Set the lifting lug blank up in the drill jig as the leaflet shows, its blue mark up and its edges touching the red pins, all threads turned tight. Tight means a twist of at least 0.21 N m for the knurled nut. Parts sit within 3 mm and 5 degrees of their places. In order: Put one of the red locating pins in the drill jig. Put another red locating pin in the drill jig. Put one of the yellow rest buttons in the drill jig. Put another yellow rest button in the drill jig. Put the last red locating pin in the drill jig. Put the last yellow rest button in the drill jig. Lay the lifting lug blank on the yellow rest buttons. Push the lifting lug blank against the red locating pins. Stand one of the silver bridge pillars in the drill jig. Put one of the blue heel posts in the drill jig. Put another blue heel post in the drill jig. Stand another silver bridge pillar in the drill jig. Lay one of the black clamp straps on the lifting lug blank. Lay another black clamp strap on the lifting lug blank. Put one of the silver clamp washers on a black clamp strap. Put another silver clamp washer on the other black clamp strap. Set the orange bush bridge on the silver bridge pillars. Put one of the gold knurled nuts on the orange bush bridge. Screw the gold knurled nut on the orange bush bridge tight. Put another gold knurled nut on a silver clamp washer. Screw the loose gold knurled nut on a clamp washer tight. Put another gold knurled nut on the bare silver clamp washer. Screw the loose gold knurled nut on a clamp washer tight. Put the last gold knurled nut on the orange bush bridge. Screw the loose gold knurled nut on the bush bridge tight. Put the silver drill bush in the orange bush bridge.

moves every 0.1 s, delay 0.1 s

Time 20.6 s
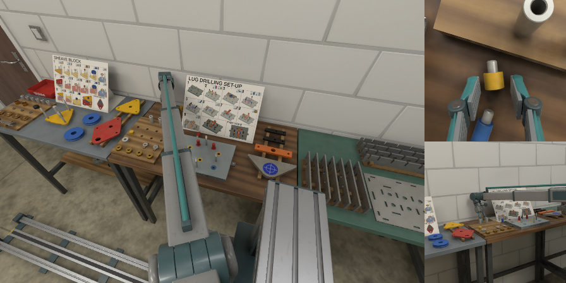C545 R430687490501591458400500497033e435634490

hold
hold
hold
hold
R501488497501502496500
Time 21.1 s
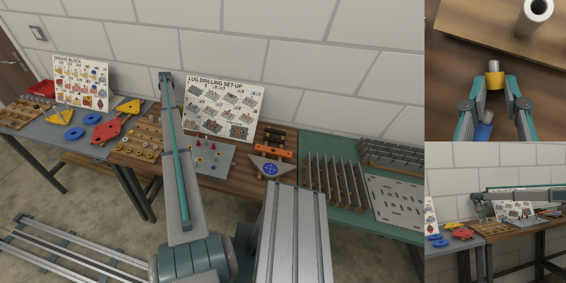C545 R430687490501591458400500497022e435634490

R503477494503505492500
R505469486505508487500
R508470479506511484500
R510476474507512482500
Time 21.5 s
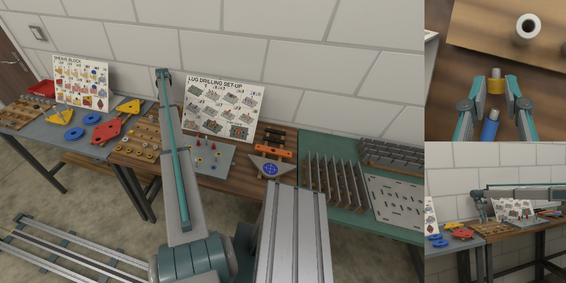C545 R431680487508592461401510503023e433628486

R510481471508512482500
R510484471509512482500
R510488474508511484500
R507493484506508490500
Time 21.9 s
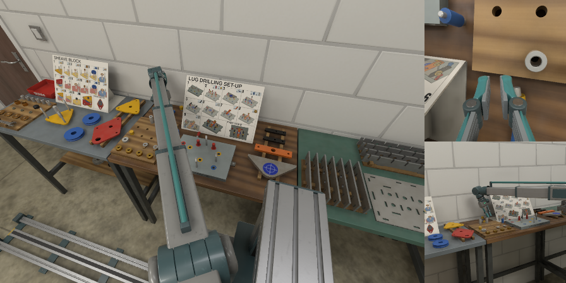C545 R435673476523592468408531522012e428621470

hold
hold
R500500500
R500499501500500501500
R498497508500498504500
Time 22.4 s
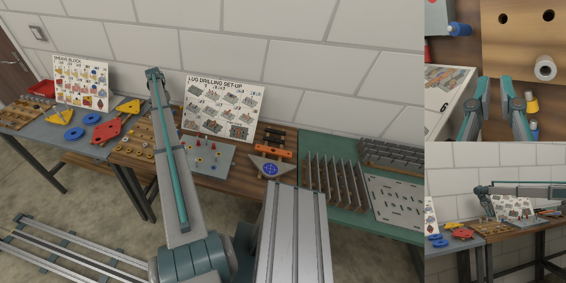C545 R435672474526592470410534526012e428620467

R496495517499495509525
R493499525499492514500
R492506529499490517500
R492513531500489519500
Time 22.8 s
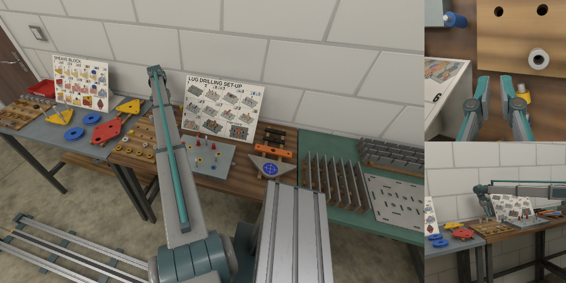C545 R434671479519594471406526521015e430618472

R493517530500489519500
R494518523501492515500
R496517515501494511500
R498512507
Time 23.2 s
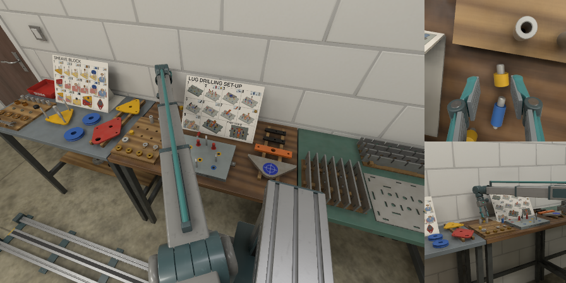C545 R432676489503596472401505509037e436621481

R499506503
hold
hold
hold
R499511499
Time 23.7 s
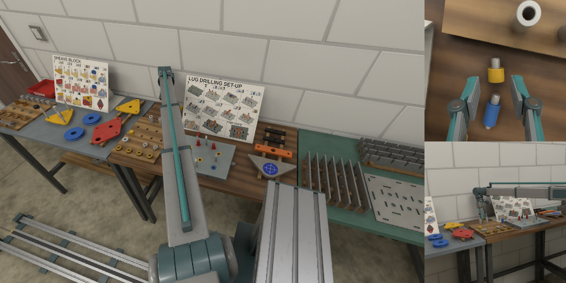C545 R431679491499596473400500506037e438624482

R498521499
R498525499
R499520500
R500512500500500501500
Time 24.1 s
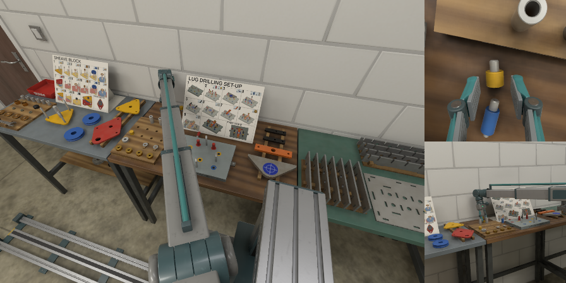C545 R431684491499596473400500506037e437629482

hold
hold
R500500500500499500475
hold
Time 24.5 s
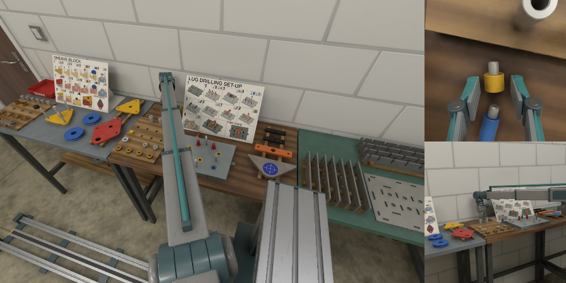C545 R431687490498596473400500506037e438632482

hold
hold
hold
hold
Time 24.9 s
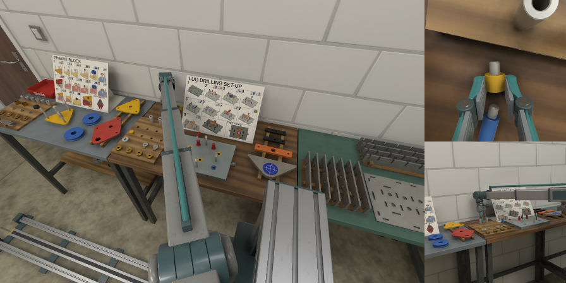C545 R431687490498596472400500506022e437632482

hold
hold
R502488499501503496500
R504476496503506492500
R508466490505509488500
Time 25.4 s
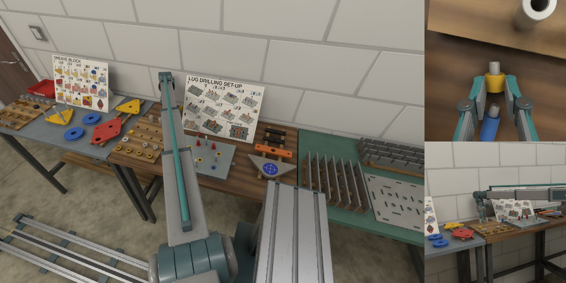C545 R431685490500596473400502507022e437631482

R513466484507511485500
R517471479508512483500
R519477476509512482500
R519483474509512481500
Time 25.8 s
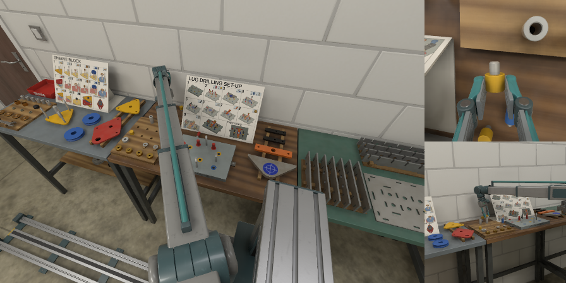C545 R435674485514597480404518521022e434620474

R519487474510513482500
R519490474510513482500
R519493474511513483500
R517494474512512483500
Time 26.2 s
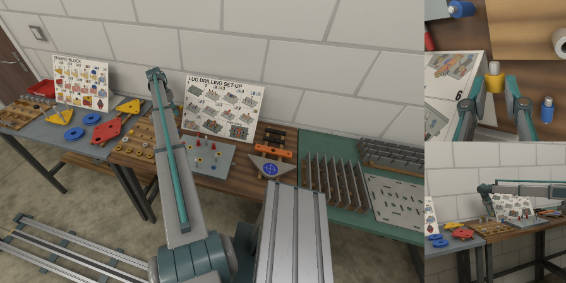C545 R442670476532594488414534538022e431617460

R516496474513512483500
R516496474513511484500
R516497474514511484500
R515497474514511485500
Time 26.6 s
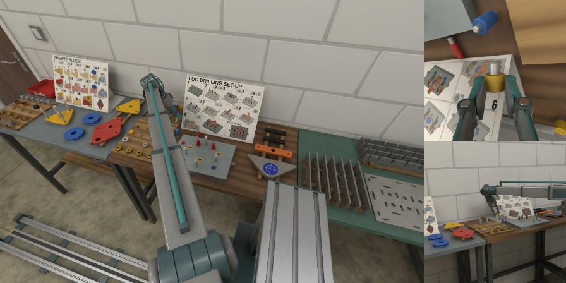C545 R449668465551586497431543558022e428620444

R514498474515511485500
R514499474515510485500
R513499473516509485500
R513499473517509485500
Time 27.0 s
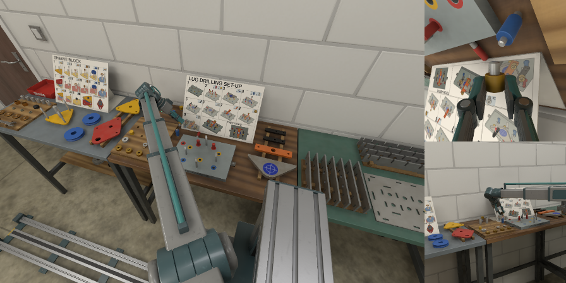C545 R453668457564577503445543572022e426623434

R513499472517509486500
R513500471517509486500
R513500471517508486500
R513501470518507486500
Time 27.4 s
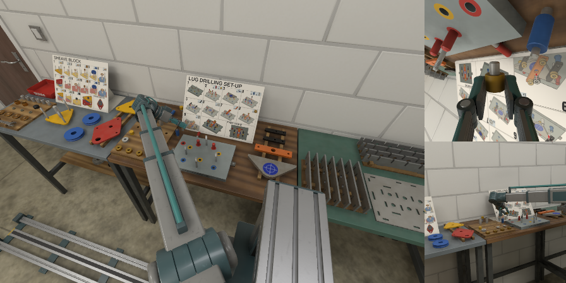C545 R458668446579561511462533586022e423632417

R512502469519506487500
R512504467519506487500
R511507466519506488500
R510513466519505488500
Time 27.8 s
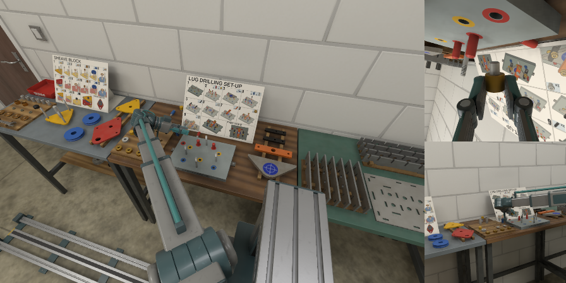C545 R462669437587546516472520594022e423638407

R510519468519504488500
R507521476515503490500
R504520486511502493500
R501513494
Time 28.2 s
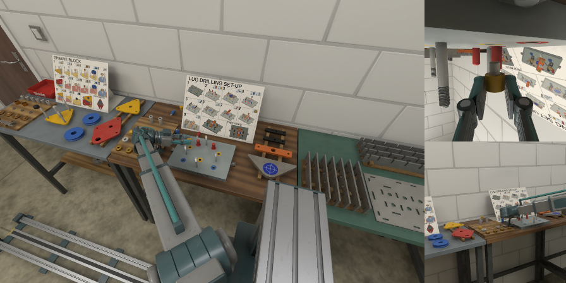C545 R465676426593529521478502597022e423653393

R501507498
hold
hold
R500500500500500500500
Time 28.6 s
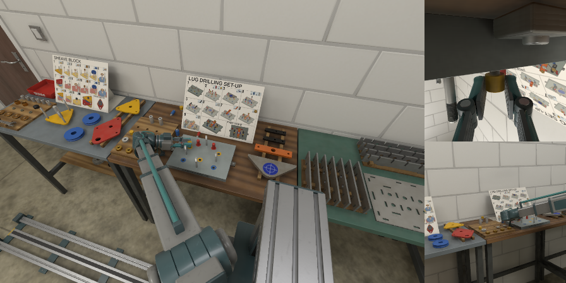C545 R465678426594528521478500598022e423656393

hold
R500501500
R500503500
R500506501501500500500
R500507501
R500507500
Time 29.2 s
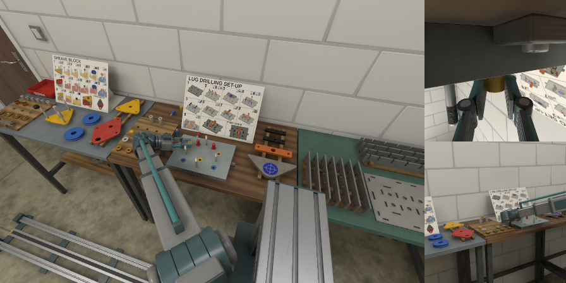C545 R465678426594528521478500598022e423656393

R500507500
R501508501
R501507500
R501507500
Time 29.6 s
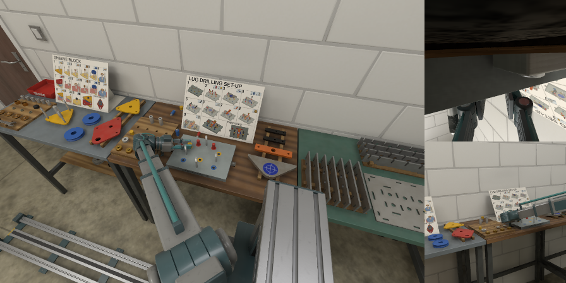C545 R465681426594528521478500598022e423658393

hold
hold
R500500500
hold
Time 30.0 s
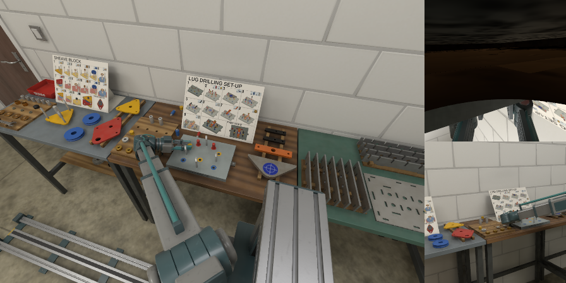C545 R465682426594528521478500598022e423660393

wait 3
R500500500500500500510
R500500500500500500509
hold
hold
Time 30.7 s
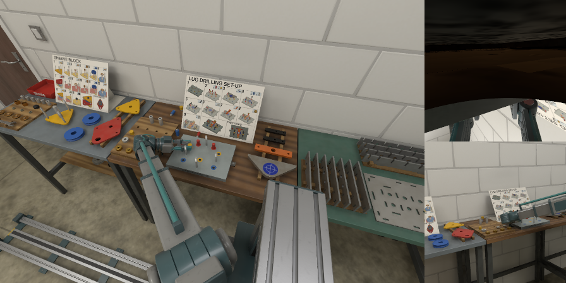C545 R465682426594528521478499598031e423660393

R500496500
R500487501501500502500
R497477504504501505500
R491469510508503509500
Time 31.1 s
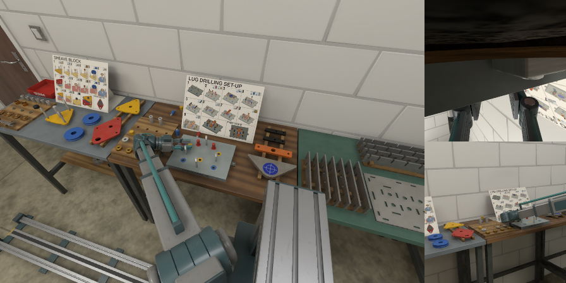C545 R465680426593529521478499598031e423658393

R484468516512505513500
R479474522514506515500
R476481525515507516500
R476487527514507516500
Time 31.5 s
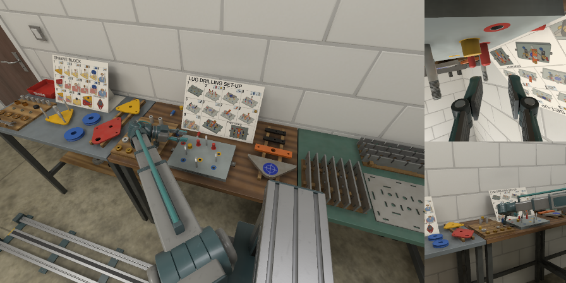C545 R458669433589541521487480597031e419642399

R477492528514508516500
R479495528514508516500
R481497528513509516500
R482498528513509517500
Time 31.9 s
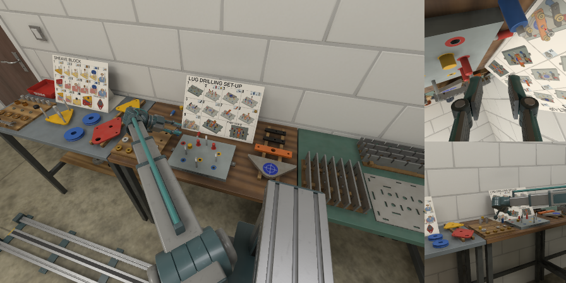C545 R451667441582553520500464593031e416636407

R483499528512510517500
R484500527512510516500
R486502527512511516506
R487502528511511516500
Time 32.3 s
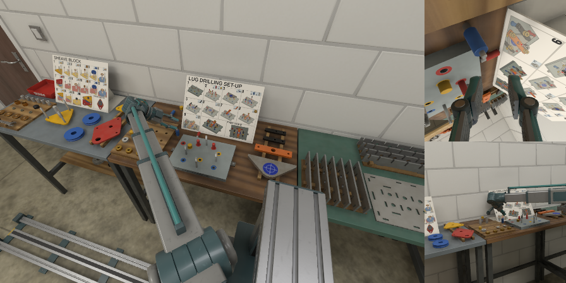C545 R445667452572567520522451585031e415628419

R489502528511512516500
R490503529510512516500
R491503529510513516500
R492503529509514516500
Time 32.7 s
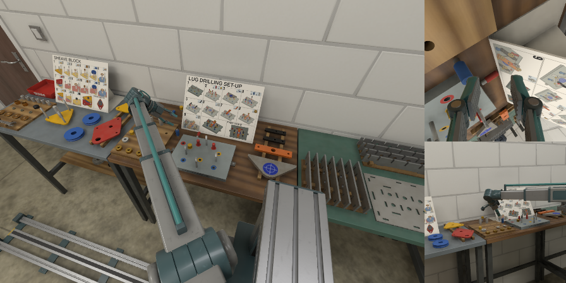C545 R442668461562576519541448575037e416625426

R493503529509514517500
R494504529508514516500
R497504529507514516500
R498504530507515516500
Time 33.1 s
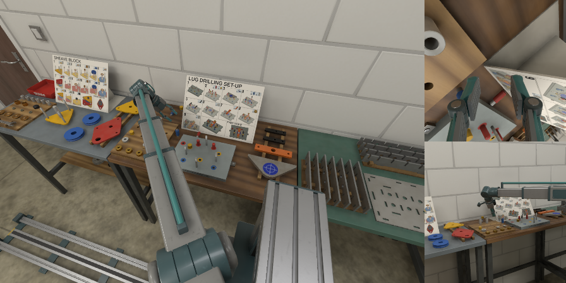C545 R439669471550585518562450560037e420621436

R499504530506515516500
R500504531506516516500
R501504532505516516500
R503504532504516516500
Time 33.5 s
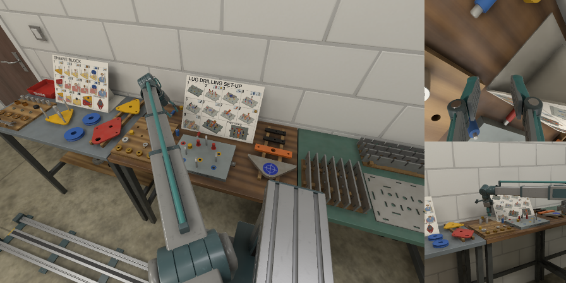C545 R439670481536592516581460544037e426619447

R504504533504516516500
R506504533503516515500
R507504535502517515500
R509504536502517515500
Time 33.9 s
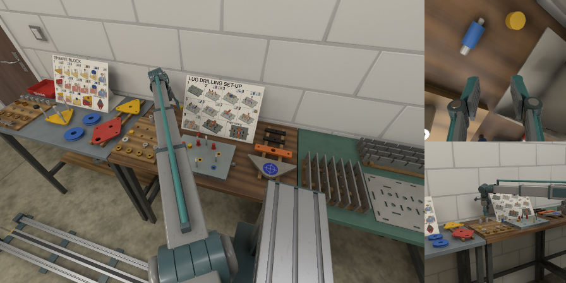C545 R441672493522596515594475525037e434618459

R511505537501517515500
R514508538501517515500
R513510534500515513500
R511512526500511510500
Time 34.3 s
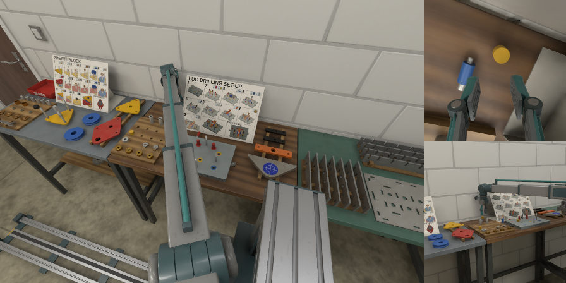C545 R445674507506599513600494502037e447619476

R507510516500507507500
R504507508
hold
hold
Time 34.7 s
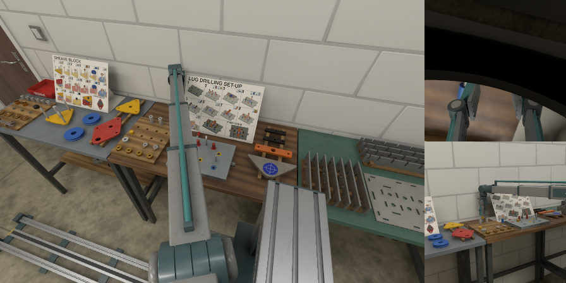C545 R447677511500599513600500496037e451621480

hold
R499508499
R499515499
R498518499
R499515499
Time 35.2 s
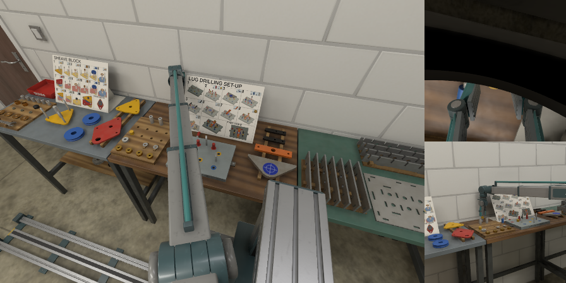C545 R447680511500599513600500496037e451624480

hold
hold
R500501500
R500501500499500500475
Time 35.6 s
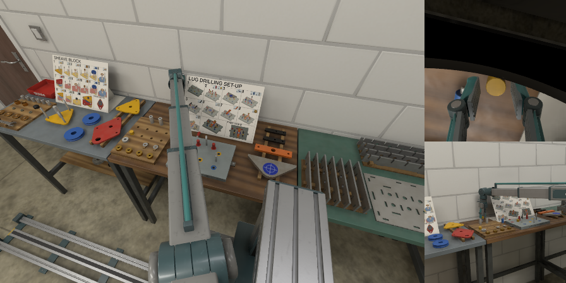C545 R447683511500599513600500496037e451626479

hold
hold
hold
hold
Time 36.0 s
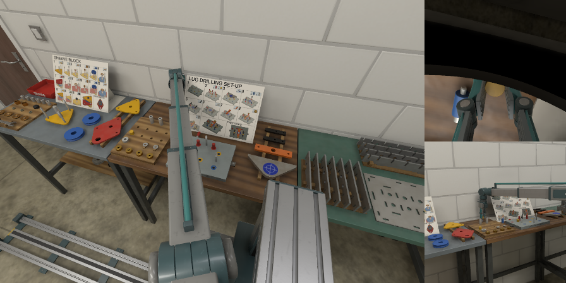C545 R447683511500599512600500496022e451626480

hold
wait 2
R499488496
R498476490
R495467473
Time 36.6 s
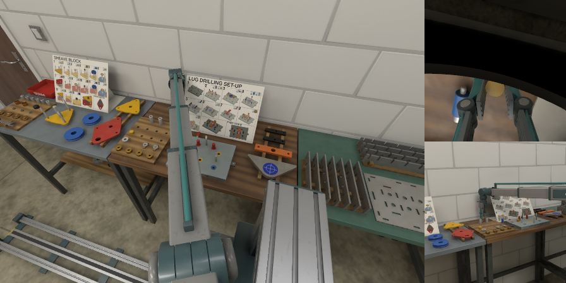C545 R447683511500599512600500496022e451626480

R493467457
R493473443
R495478436
R498484433
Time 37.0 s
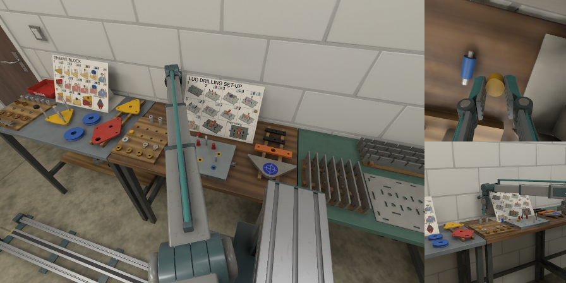C545 R444671496500599512600500496022e449615461

R501489432
R506491432
R511492433
R517493434
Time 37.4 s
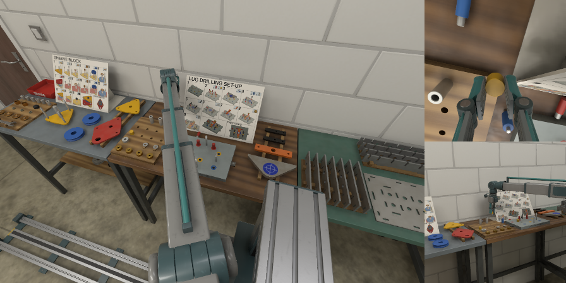C545 R444667475500599512600500496022e450612444

R522494435
R529494438
R534493441
R539493445
